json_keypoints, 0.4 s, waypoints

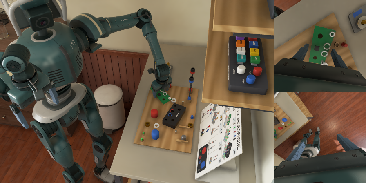R 321 -265 534, 0 0 -100, 0 -100 0, 110. L 315 438 42, -16 16 -97, 36 93 9, 76. Base. Camera 931 -518 1152, -46 55 -69, 80 59 -6
{"right": {"points": [321.0, -264.7, 653.5, 321.1, -199.6, 533.6, 321.1, -329.6, 533.5]}, "left": {"points": [333.8, 419.1, 158.4, 331.9, 482.9, 46.0, 297.3, 393.8, 37.0]}, "base": [0.0, 0.0, 0.000]}

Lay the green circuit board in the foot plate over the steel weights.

{"left": {"points": [332.1, 421.3, 149.4, 330.2, 485.1, 37.0, 295.6, 396.1, 28.0]}}
